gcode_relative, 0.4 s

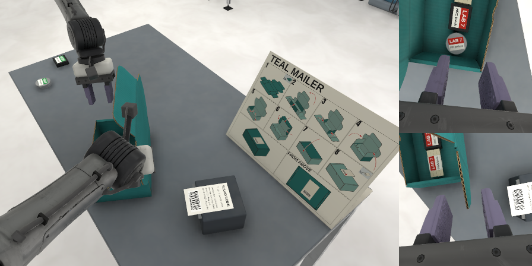R 532 -168 225, 11 57 -82, 99 -10 6, 40. L 456 114 193, 0 -37 -93, -99 11 -4, 40. Base. Camera 575 -587 751, 16 66 -73, 97 -23 0

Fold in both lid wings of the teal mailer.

T2 G91 G1 X56.8 Y58.1 Z34.3 A-8.9 B0.1 C-0.4 S40.3
